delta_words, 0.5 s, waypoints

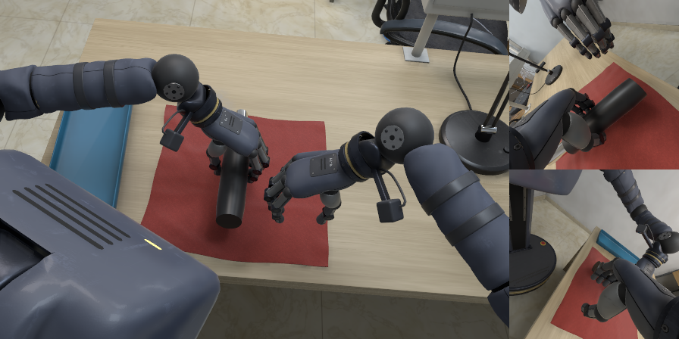R 121 687 416, -1 100 0, -100 -1 8, 50, tips 15 14 124, 21 79 126, 4 80 125, -12 80 122, -28 82 110. L 17 755 544, -1 100 -1, -99 0 16, 43, tips 16 -17 125, 20 -76 125, 4 -75 126, -12 -74 122, -27 -71 109. Camera 821, 6 81 59, 100 -7 0

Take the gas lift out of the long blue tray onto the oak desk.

R left 1 up 1 near 1 tipaway 0 open 1t500500500i500501500m500500500r500500500l500499500 L left 1 down 3 tipaway 0 close 15t500471492i500515497m500510497r500504499l500500500
